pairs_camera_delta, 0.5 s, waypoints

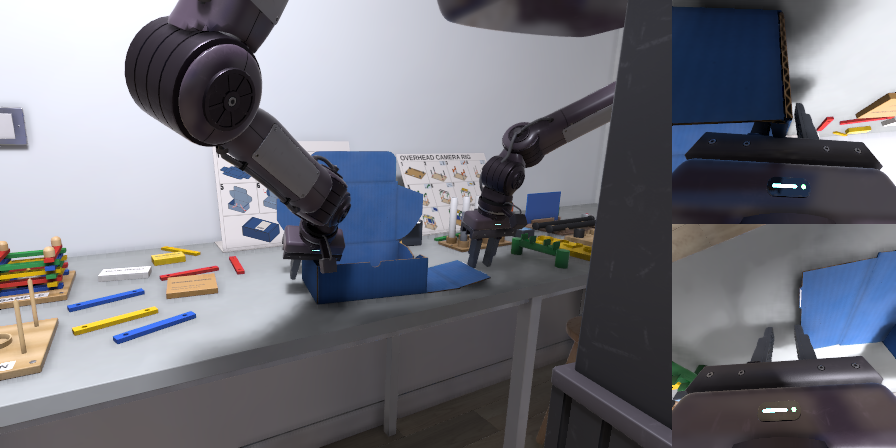R 329 85 931, -7 89 45, -96 6 -27, 29. L -67 101 841, -24 66 71, -96 -6 -27, 31. Base. Camera 302, 1 -98 -21

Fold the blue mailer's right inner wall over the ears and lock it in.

R: position x=-18 y=-29 z=-9 rotation rx=-0.1 ry=-0.2 rz=+0.5 grip=+1 | L: position x=+1 y=+12 z=+5 rotation rx=+1.4 ry=-0.9 rz=+0.8
